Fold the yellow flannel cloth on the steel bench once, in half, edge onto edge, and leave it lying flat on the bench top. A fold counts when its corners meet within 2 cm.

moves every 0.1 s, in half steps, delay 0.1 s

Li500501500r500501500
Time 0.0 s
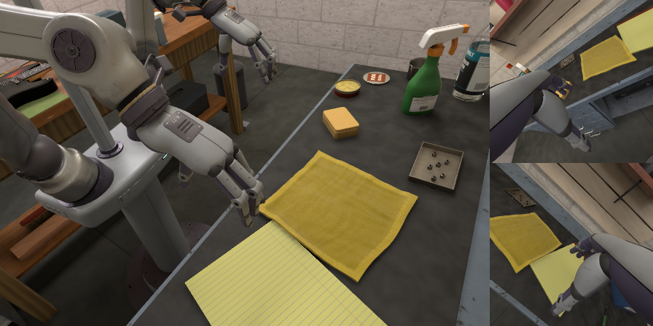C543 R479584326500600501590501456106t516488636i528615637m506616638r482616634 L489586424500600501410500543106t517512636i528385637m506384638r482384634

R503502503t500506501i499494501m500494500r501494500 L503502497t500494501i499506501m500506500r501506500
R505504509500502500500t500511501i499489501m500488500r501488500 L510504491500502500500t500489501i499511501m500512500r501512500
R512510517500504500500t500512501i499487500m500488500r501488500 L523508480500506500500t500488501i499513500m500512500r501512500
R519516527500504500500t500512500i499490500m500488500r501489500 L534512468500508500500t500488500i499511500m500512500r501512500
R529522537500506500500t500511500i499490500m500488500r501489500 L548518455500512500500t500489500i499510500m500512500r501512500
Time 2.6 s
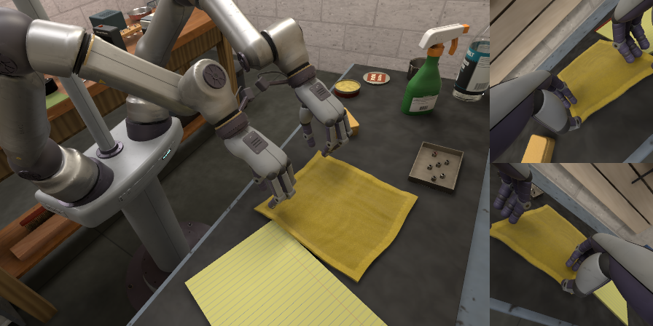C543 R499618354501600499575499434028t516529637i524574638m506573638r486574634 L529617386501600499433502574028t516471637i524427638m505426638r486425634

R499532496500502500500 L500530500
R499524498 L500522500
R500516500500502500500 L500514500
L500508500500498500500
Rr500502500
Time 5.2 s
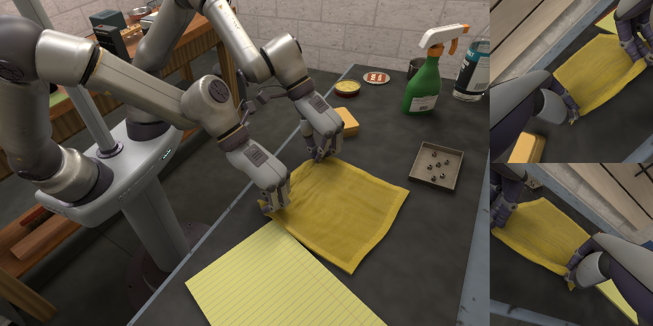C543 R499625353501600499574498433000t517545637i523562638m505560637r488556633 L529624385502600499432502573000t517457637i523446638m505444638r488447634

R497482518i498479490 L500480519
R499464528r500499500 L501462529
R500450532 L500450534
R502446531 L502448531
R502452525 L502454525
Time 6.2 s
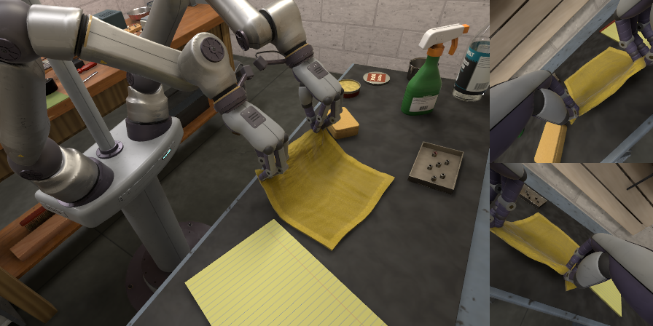C543 R499609362501600499574499433000t517546636i523562638m505560637r488555633 L530609395501600499432502573000t517456637i523447637m506443638r488447634

R502500499 L502500499
R508494491 L510494492
R517488482 L518488484497500499500
R533486466502502499500 L533484466497502497500
R547486451 L547486451496502495500
R555496442 L555498442494500496500
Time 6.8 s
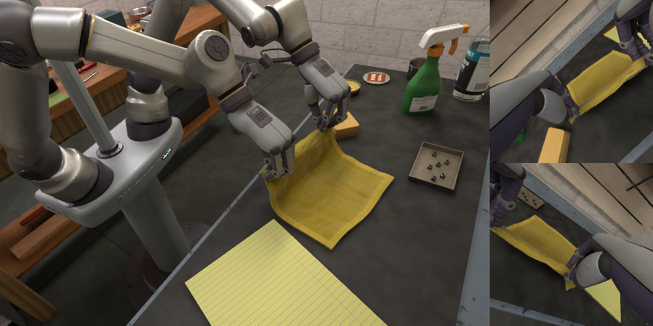C543 R505607357501600500574499432000t517546636i523562638m506560637r488555633 L536606389503600497432504573000t517456637i523447637m506443638r488447634

R554508445 L556508446494500496500
R554522445 L556522446494500494500
R551530450500502500500 L551528450494500494500
R545538456 L547536455494500496500
R534540464 L536540463494500496500
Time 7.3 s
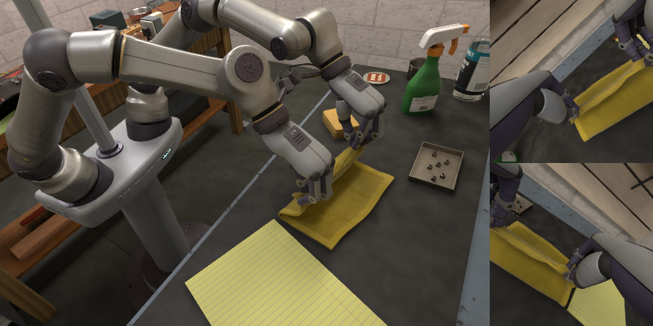C543 R519612342500600500573500432000t517546636i523562638m505560637r488555633 L550611374507599492433511573000t517456637i523447637m506443638r488447634

R525536473 L527536472496500495500
R517532482 L519530481496502495500
R511522490 L511522490
R506514494 L507514496
L503506497
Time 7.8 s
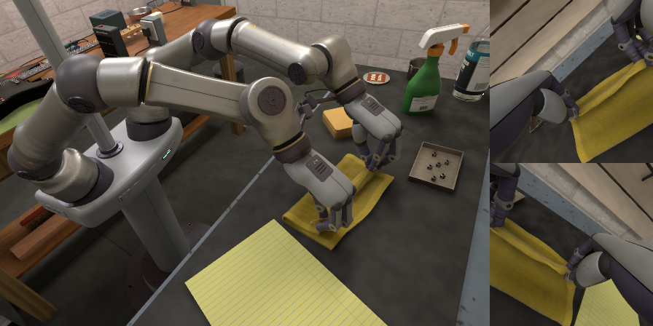C543 R524620336500600500573500432000t517546636i523562638m505560637r488555633 L556619369510599489434515574000t517455637i523447637m505443638r488447634

hold
hold
R500500500
Ri498479491r500501500 Lt504465482i498520490
Rt502521490i499488494m500497497r499506501 Lt503478490i499510495m500504496r499493501
Rt500497498i500504499m500510500r499512501 Lt501501497i501490500m500489499r499484501
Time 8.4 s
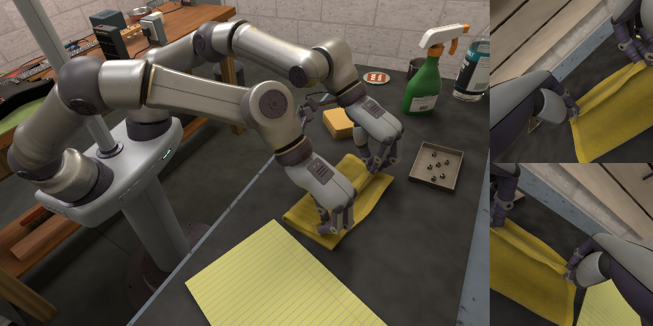C543 R525621336500600500573500432000t517546636i523562638m505560637r488556633 L556620368510599489434515574000t517455637i523447637m506443638r488447634

Rt499479501i501515500m500513500r498522500 Lt500520501i502477501m500479501r498472502
Rt499475501i502517500m500519501 Lt499526501i502478500m500483499r498483499
Rr499512499 Lt499520501i502483500m500487500r499493498
Rt500493500i500505500m500506500 Lt500507499i501493499m500495499r500497498
Rr500502500 Lt500501500i500498500
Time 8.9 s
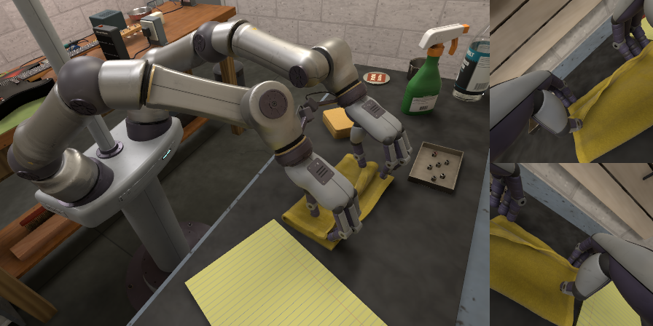C543 R524621336500600500573500432041t516523637i525580638m505580638r486579633 L556620368510599489434515574039t516477637i525421638m506421638r486423634

Ri500499500
hold
R502500499 L502500499499500498500
R506502494497500499500 L506498494494500494500
R515504487495500497500 L511496488488500489500
R522502478494500494500 L520494483482500485500
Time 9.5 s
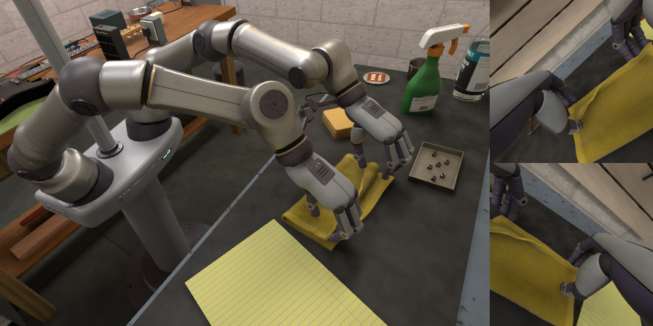C543 R525621336501600499573499432040t517523637i525580638m506580638r486580634 L557620368512598487434518573041t516477637i525421638m506420637r486420634

R527500472493500492500 L524494477480500483500
R529498467494500494500 L527496472480500483500
R531496467494500494500 L529494472482498483500
R526482475 L522482478488498489500
R516466484 L514468485
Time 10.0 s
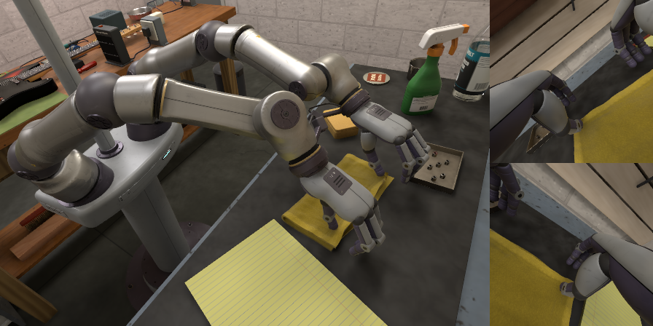C543 R533621328506600494573491432040t517523637i525580638m506580638r486580634 L564618361527592471438540568041t516477637i525421638m505420637r486420634

R499456498 L502456499
R486450509 L491450511503502501500
R469438521 L483438531503500503500
R452436526503500501500 L476434548506500504500
R439436532503500501500 L469438560509500508500
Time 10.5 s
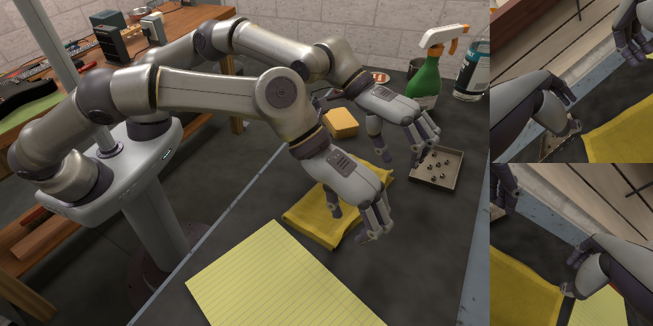C543 R531608328507600493573490432040t517523637i525580638m506580638r486580634 L564606362527592470438540568041t516477637i525421638m506420637r486420634

R433448534503500503500 L468450565512500511500
R431456535504500505500 L469458567513500513500
R435466532 L472466562513500513500
R453478524503500503500 L481478546511500509500
R471486514503500503500 L488488529508500506500
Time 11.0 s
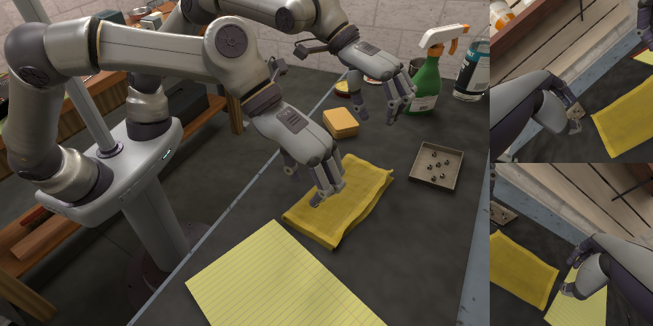C543 R514594337505600495573493432040t517523637i525580638m506580638r486580634 L555592379518596479435528571041t516477637i525421638m506420637r486420634

R487496504 L495498512504500505500
hold
hold
hold
L503512489499498498500
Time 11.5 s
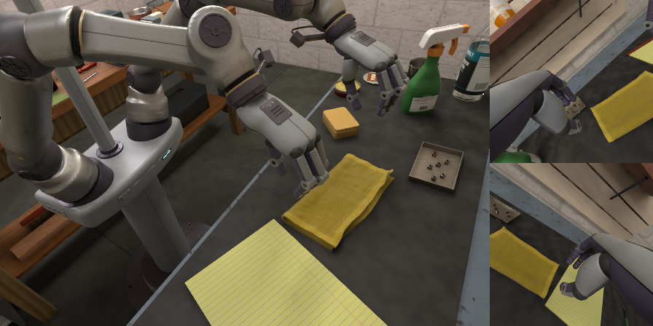C543 R509592339504600497573495432040t517523637i525580638m506580638r486580634 L553591384515597483434523572041t516477637i525421638m505420637r486420634

L505526477497494497500
L509544463496488493500
L514556453492484490500
L512554454493486492500
L511544463494490494500
